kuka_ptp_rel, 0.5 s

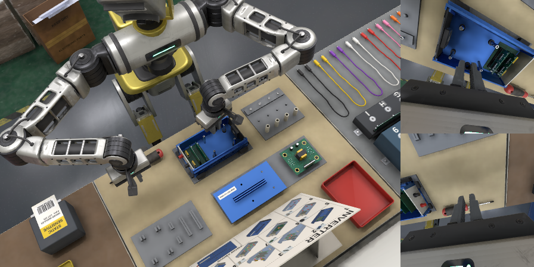R joints 91 64 -84 122 -86 96 -125, 368 -250 120, 0 0 -100, 5 -100 0, 11. L joints 94 27 -94 122 -88 86 -71, 320 50 83, 0 0 -100, 25 -97 0, 13. Torso joints 339. Base. Camera 835 -209 1155, -43 17 -89, 48 87 -7

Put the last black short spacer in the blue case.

L: PTP_REL {A1 -0.70, A2 -8.05, A3 -0.08, A4 -4.45, A5 -0.68, A6 0.21, A7 -7.10}
L: GRIP(0.0)
